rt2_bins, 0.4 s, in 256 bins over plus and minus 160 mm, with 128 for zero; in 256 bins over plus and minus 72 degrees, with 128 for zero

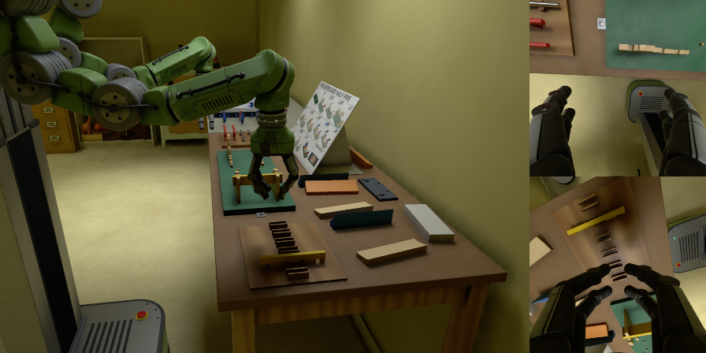R 563 -285 920, 5 1 -100, -95 32 -4, 19, tips 19 -17 146, 18 17 146, -18 17 146, -18 -17 147. L 422 359 927, 0 0 -100, 1 -100 0, 126, tips 18 74 147, 18 -74 147, -18 -74 147, -18 74 147. Base. Camera 418 -1031 1259, 15 92 -37, 99 -16 0

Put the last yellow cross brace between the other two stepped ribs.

0 117 82 107 128 132 67 216 128 128 128 128 128 128 128 128 128 128 128 128 128 128 128 128 128 128 0 128 128 128 128 128 128 128 128 128 128 128 128 128 128 128
